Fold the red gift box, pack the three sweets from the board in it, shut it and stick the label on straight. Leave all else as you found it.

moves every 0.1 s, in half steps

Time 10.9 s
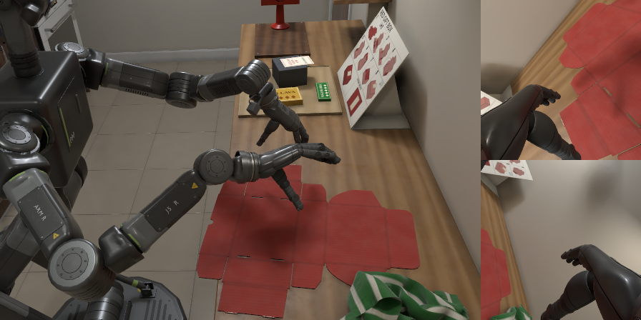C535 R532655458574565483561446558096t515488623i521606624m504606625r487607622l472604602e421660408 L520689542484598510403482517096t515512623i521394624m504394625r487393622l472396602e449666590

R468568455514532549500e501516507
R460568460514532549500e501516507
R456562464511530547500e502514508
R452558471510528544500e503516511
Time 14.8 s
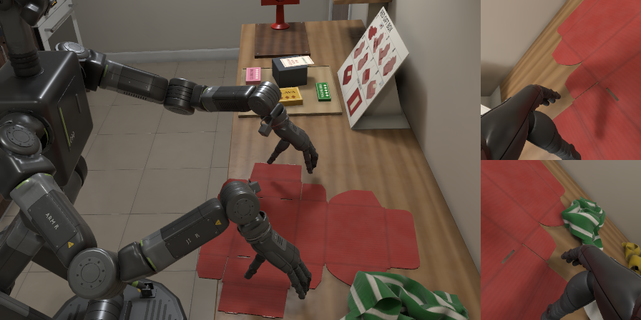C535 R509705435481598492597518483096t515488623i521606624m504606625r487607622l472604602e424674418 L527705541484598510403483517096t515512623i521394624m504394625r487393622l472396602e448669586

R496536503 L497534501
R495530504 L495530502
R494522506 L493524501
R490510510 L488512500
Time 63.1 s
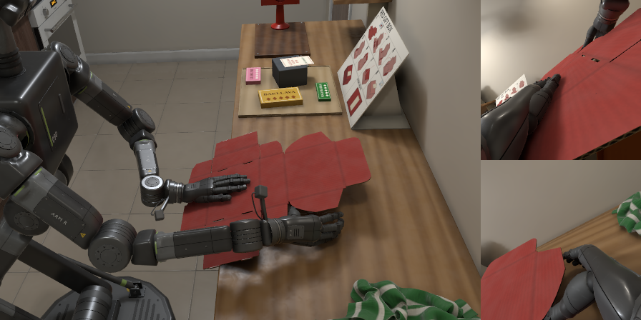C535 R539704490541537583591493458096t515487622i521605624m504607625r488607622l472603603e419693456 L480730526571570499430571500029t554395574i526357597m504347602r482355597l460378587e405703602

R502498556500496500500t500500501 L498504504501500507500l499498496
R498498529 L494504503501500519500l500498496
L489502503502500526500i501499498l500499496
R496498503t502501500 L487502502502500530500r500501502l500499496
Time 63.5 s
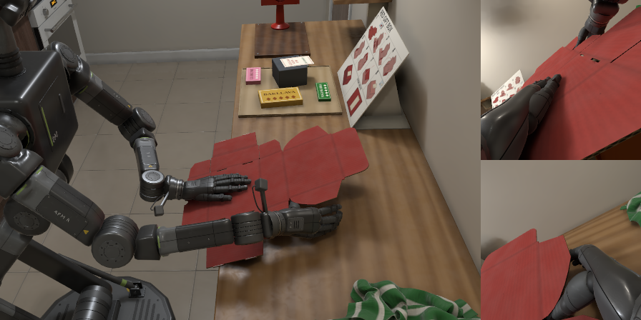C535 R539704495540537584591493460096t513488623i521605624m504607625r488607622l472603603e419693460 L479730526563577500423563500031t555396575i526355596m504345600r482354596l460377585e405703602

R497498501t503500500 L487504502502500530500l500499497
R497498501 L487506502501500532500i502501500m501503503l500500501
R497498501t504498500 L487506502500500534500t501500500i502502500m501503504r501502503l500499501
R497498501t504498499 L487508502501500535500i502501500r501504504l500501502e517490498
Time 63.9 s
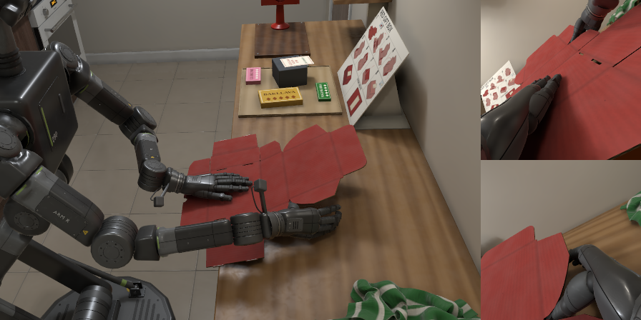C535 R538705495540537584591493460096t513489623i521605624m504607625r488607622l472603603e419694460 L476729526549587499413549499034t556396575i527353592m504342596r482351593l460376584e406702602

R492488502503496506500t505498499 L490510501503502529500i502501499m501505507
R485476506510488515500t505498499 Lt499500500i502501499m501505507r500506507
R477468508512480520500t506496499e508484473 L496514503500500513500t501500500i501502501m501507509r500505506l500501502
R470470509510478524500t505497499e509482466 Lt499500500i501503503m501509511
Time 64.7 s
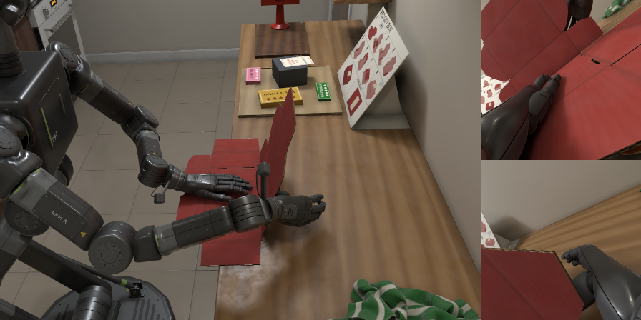C535 R526697498510545589597515481096t519492623i521605624m504607625r488607622l472603603e421689451 L475729526543590500410543500030t555396574i528357595m505346601r482355597l460377585e408701602

R458492511475480516500 Lm500508508r500506507
R456498510476478514500t499499499 L498512504t501500500i499501503m500508508
R450502512479478509500t496498499 Lt501500500i499502503
R445508513486478501500t498497499 Li499502503
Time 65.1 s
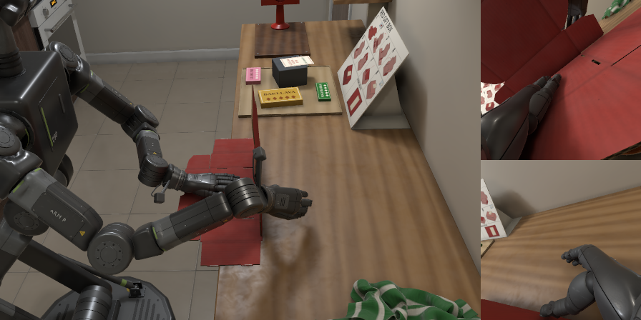C535 R517697500494559581597521492095t520496624i521605624m504607625r488607622l472603603e422686447 L475729526543590500410543500029t556396574i527357596m505347602r482355598l460378586e408701602

R441520511489476496500t494497499 Lt501501500i499502503r500505505l500499499
R443526512489476494500t495496499 Lt501500500i499502504
R459524509494482494500t498496499 Lt499500500i499502503
Rt500495499 Lt499500500
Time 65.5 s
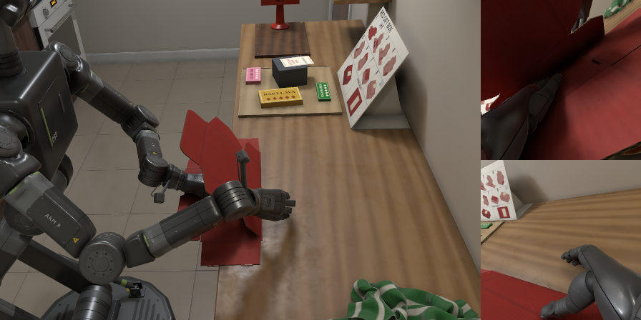C535 R507702502485563576598518504096t519495623i521605624m504607625r488607622l472603603e417690444 L475729526543590500410543500029t556396574i527357597m505347602r482356598l460377585e408701602

R516490495504506502500t499495499 Li499505506r501505505
R554470488508520507500t498495499 Li499505505
R574466486515530506500t495495499 Li499501501r501504504
R573480487519530499500t500495499 Li499501500
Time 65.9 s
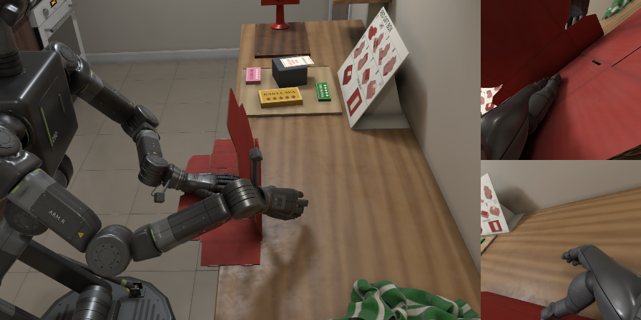C535 R517698500494557582598521492096t516492623i521605624m504607625r488607622l472603603e421687446 L475729526543590499410543500029t555396574i527357597m505347602r482356598l460377585e408701602

R561494488523528492500t500496499 Li499502501
R551500489526526485500t498498499 Li499501501
R544510490527524480500t498498499 Lm500507508
R541516491528522479500t501498499 Li499502502r500504504
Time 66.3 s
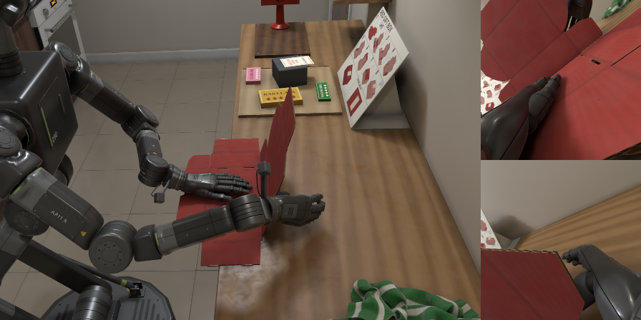C535 R527697498511544589597514481096t515489622i521605624m504607625r488607622l472603603e421689451 L475729526543590500410543500030t555396574i526356596m505347602r482355597l460377585e408701602

R534516471521520482500t498499500
R522512443513514489500t500499501 Li500502502m499507508
R512506415504508493500 Li500502503m499507507r500505505
R505502403t502499501 Li500502502m499506507
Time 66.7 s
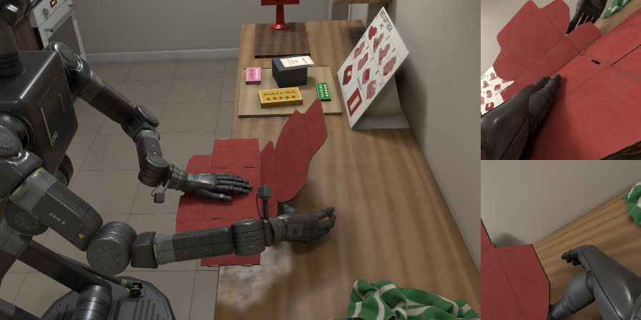C535 R533700485524533591596508472096t515488623i521605624m504607625r488607622l472603603e420691451 L475729526543590500410543501030t555396574i526356596m504346602r482355597l460377585e408701602

R502498396t500499500 Li500502503m500506506r501505506
R499498397500502500500 Lm500506507r501504505
R500498425t499500500 Lm500506506r501505506
R499498463 Lr501505505
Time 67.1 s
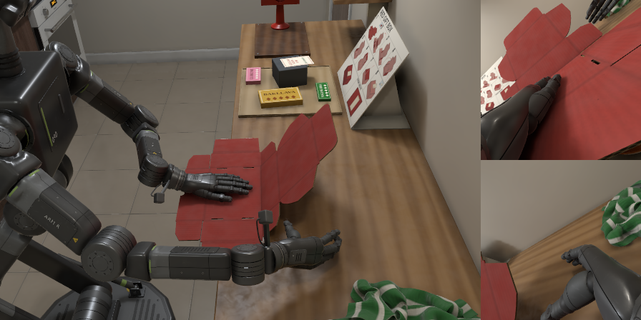C535 R533700467525533591596507471096t515487623i521605624m504607625r488607622l472603603e421687444 L475729526543590500410543500030t555396574i526356596m504346602r482355597l460377585e408701602

Li500503503m500505506
R501498503 Lm500507507
Li500502502
R494498503498498504500t500503501i500497501m500496500r500496500l500497502 Li500503503m500509508r500505506
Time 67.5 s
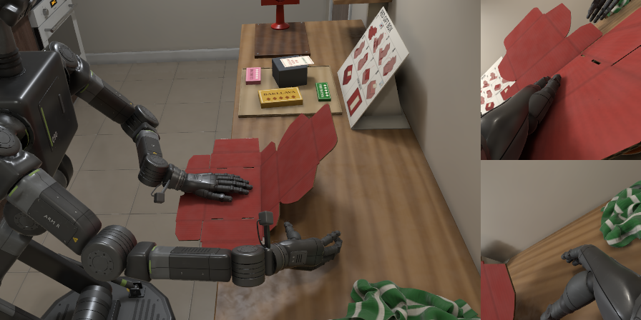C535 R533700467525533591596508471096t515487623i521605624m504607625r488607622l472603603e421686444 L475729526543590500410543500030t555396574i527356596m504346602r483355597l460377585e408701602

R466496509489494519500t500509502i500491501m500491500r500491500l500493504 Lm500507507
R436496513480490537500t500512501i500489501m500488500r500488500l500490505
R421496516474488547500t500511501i500488500m500488500r500489500l500490504 Lm499507508
R418496517473488549500t500510500i500491500m500489500r500490500l500497501
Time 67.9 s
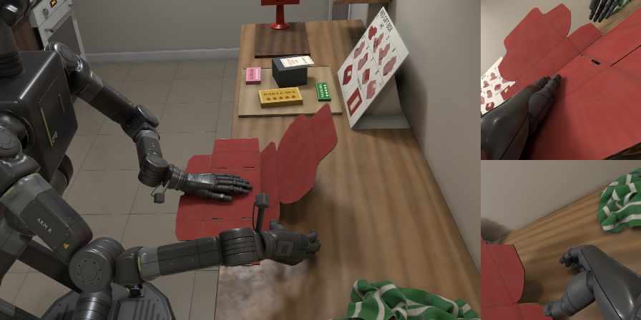C535 R520700469509549587593528475078t515500625i521592626m504593625r488594622l472592608e416687436 L475729526543590500410543500030t555396574i526356596m504346602r482355598l460377585e408701602

R419498520474488547500t500511501m500497500l500497501
R424500527476488544500t500501500i500499500m500499500r500499500e502476471 Li501503503
R443504551482490533500t500501500i500499500m500499500r500499500 Lr501504505
R461506568489494521500t500514499i500492500m500494500
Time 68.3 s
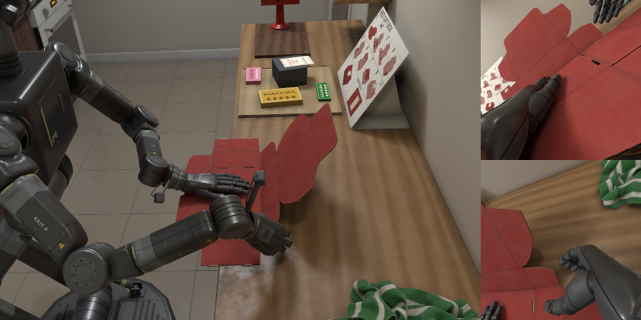C535 R506701476489561579584548475069t515505625i521588626m504590625r488590622l472591609e415683431 L475729526543590500410543500030t555396574i527357597m504346602r482355598l460377585e408701602

R466498563t500500499i500499500m500498500 Li500503504m500507507r501503504
R461486543498498504500t500506500i500496500m500497500r500495500l500499500
R455474528t500492500i501504500m500501500r500499500l500500501 Lr500504504
R453470527i501502500m500501500
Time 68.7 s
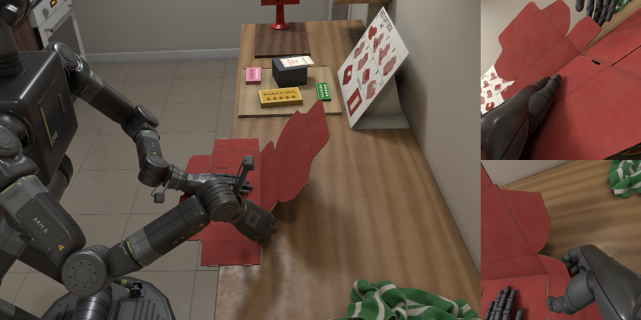C535 R497698484487562578583549475063t515509625i521588626m504587625r488587622l472591609e414686431 L475729526543590500410543500030t555396574i527357597m504347602r482355598l460377585e408701602

R459468537i501503500r500502500
R469470549 Lr500503503
R485476560500498500500 Li501503503r501504503
R499484565498498499500i500498500
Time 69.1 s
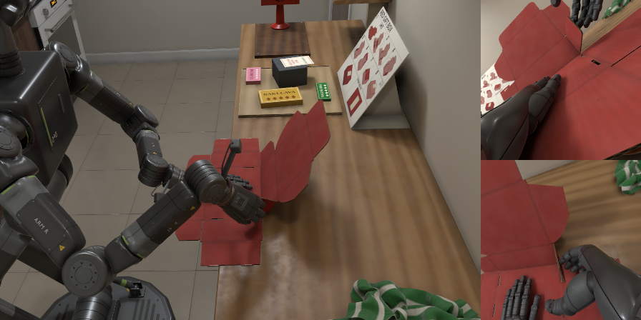C535 R492693494487562578583549475069t515506625i521591625m504588625r488588622l473589609e413687432 L475729526543590500410543500030t555396574i527356597m504346602r482355597l460377585e408701602

R513494564496498498500
R524502561496498495500i500497500 Lr500505505
R531514556496498495500
R534526550494498494500i500498500
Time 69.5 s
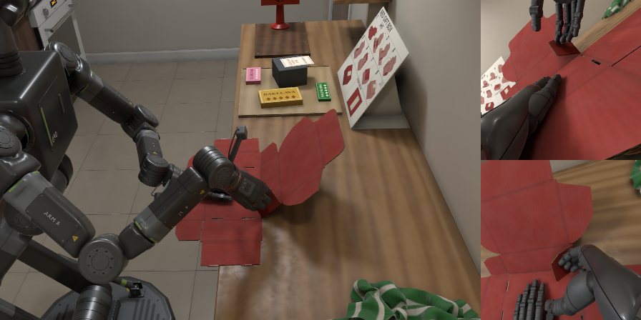C535 R497694506487564575585546475068t515505625i521588625m504588625r488588622l473589609e419687440 L475729526543590500410543500030t555396574i527357597m505346602r483356597l460377585e408701602

R535536540494498494500 Lm499508508
R534536530496498495500 Li500503504
R520524518
R508508507498500499500i500501500
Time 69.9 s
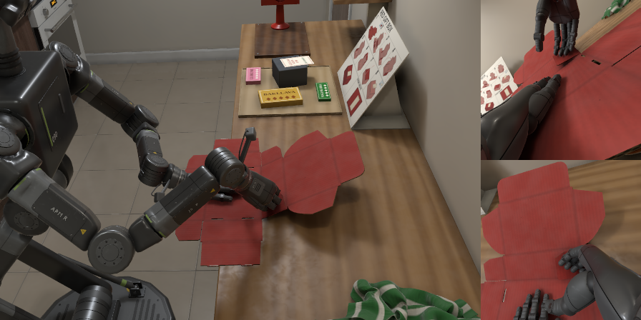C535 R503700511488567574586544475067t515505625i521587625m504588625r488588622l473589609e422686446 L475729526543590499410543501030t555396574i527356597m504347602r482356597l460377585e408701602

Li500502503
Li500502502r500505506
hold
Li500503503
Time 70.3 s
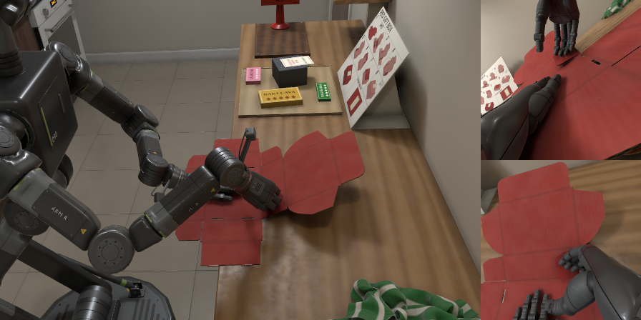C535 R503700511488567573586543474067t515505625i521588625m504588625r488588622l473589609e422686447 L475729526543590500410543501030t555396574i527356597m504347602r482356598l460377585e408701602

Lr500504505
Rm500501500r499501500 Li500503503
Lr500503504
R500502500
R503502499 Li500503503r500503503
Rr500502499 Lr500503503
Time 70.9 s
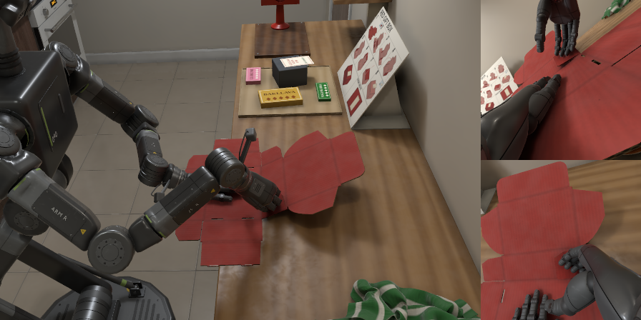C535 R503701510488567573586544474068t515505625i521588625m504588625r487588622l473589609e422686447 L475729526543590500410543500030t555396574i527357597m504347602r482355598l460377585e408701602

Lm500507508
R499498502 Lr500504504
Rt500499500m500499500r501500500
R483480493496490498500t500505500i500494500m500494500r500493501l500496500
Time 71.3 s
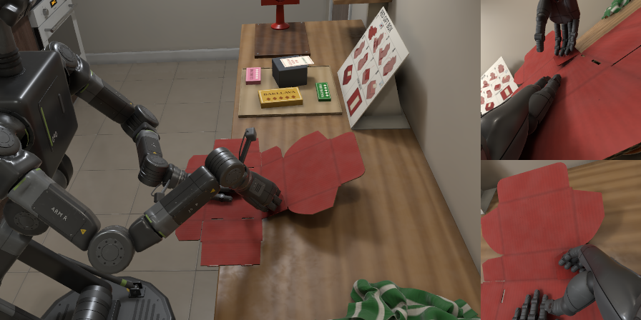C535 R503701510488567573586543474068t515505625i521588625m504588625r488589621l473589609e422686447 L475729526543590500410543500030t555396574i527357596m504346602r482355597l460377585e408701602

R457450483489476494500t500510500i500488500m500488500r500487501l500490500 Li500503504m499507507
R446432478482462490500t500510500i500488500m500488500r500488500
R454438480476452485500t500510500i500490500m500490500r500494500
R475454487473444483500t500508500r500495500l499500499
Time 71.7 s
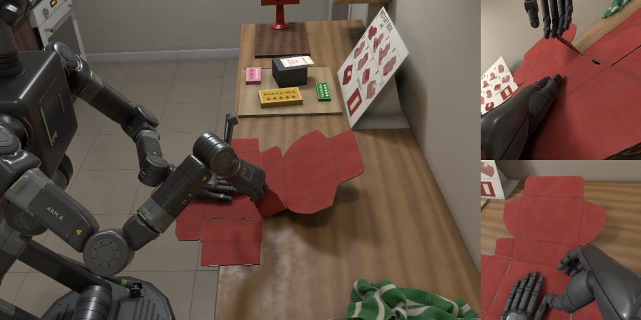C535 R493689505476578558594534494043t515517625i521574625m504574625r487576622l473579609e423682440 L475729526543590500410543500030t555396574i527356597m504346602r482355597l460377585e408701602

R495468493474440481500t500504499m500498499l499496500
R508478498475438479500t501518496i500489498m500494499 Li500503503
R512484500476438478500t500501500i500499500m500499500l500497500 Lm500508508
R513488500477440476500t500511498i500495499m500497500
